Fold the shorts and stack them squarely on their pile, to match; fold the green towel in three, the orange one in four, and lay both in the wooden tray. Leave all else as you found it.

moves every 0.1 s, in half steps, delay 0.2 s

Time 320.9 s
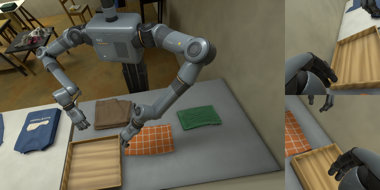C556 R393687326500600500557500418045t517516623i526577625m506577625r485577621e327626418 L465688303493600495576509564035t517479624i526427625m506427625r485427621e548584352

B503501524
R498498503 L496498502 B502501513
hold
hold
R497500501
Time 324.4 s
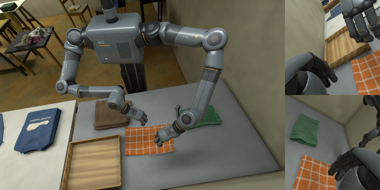C556 R479688331499600500596501473045t517516623i526577625m506577625r485577621e371645367 L511687302494600497594507535035t517479624i526427625m506427625r485427621e569593375

R566498510500486500500 L526500500500512500500
R568498508499486502500 L525500501500512500500
R568500508499486502500 L525500501501512498500
R568500508500486500500e564482483 L526500500501512498500
R568498508500486500500 L524498498500512500500
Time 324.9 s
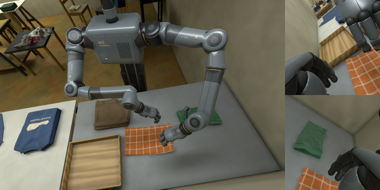C556 R497688334497600500599503487045t517516623i526577625m506577625r485577621e389643360 L518688302494600498597507524035t517479624i526427625m506427625r485427621e569593375

R569498507499486502500 L524498498500512500500
R568498508499486502500 L523500500501510498500
R559498508500488500500 L521500501499510497500
R548498506500490500500e551474496 L519500500498508499500
R536500503500492500500e537470492 L512500500500506500500
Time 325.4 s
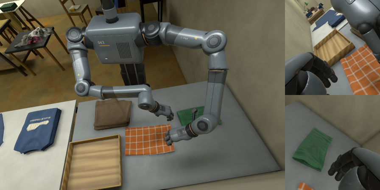C556 R516688336495600500600505501045t517516623i526577625m506577625r485577621e408638357 L525688302494600500599506513035t517479624i526427625m506427625r485427621e568594374

R522500502500494500500e526476495 L507500500501504498500
R512498500e513488498
R503498499
hold
hold
